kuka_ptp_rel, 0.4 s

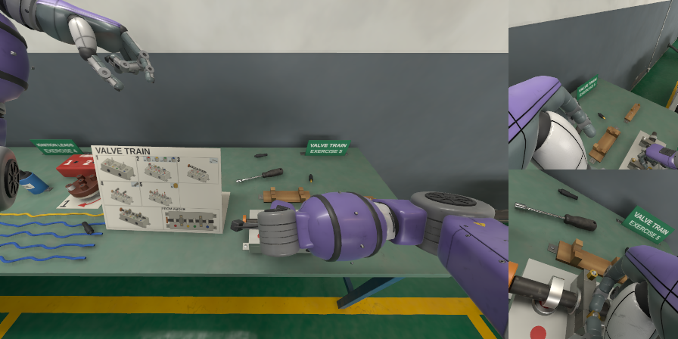R joints 74 31 -93 128 22 -106 110, 376 -63 108, 5 -1 -100, 94 -33 5, 0, tips 18 35 106, 20 56 108, 6 45 63, -10 43 56. L joints 90 41 -20 73 102 -111 13, 462 224 489, -40 -49 -77, -77 64 0, 25, tips 15 -19 125, 15 -75 125, 6 -43 74, -10 -40 66. Torso joints 514. Base. Head 0 42. Camera 116 0 576, 74 0 -67, 0 -100 0

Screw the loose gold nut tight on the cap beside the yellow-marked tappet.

R: PTP_REL {A1 -0.77, A2 -3.05, A3 1.33, A4 -2.54, A5 2.06, A6 -5.45, A7 5.87}
R: GRIP(0.0)
L: PTP_REL {A1 0.10, A2 0.01, A3 0.02, A4 -0.06, A5 0.01, A6 -0.05, A7 -0.02}
L: GRIP(24.9)
